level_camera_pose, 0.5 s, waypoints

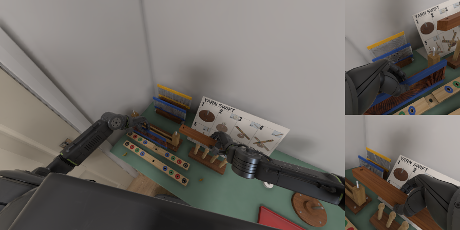R 176 546 245, -36 91 21, 35 -8 94, 29, tips 12 18 104, 17 61 105, 4 58 105, -11 56 102, -23 57 92. L -140 620 350, 32 93 -18, -50 0 -87, 5, tips 13 -30 104, 20 -47 105, 5 -47 105, -9 -35 47, -18 -35 43. Base. Head 12 54. Camera 783, 0 81 59, 100 0 0
R544637311464591521535492594029t500500500i500500500m500500500r500500500l500500500 L465655338532593482450500413005t500500500i500500500m500500500r500500500l500500500 B500500500 E500500

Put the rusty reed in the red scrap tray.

R544636311464591521535492593014t501522493i500488498m500492497r500496499 L457650324532593481450500413000t501487495i499506498m500507497
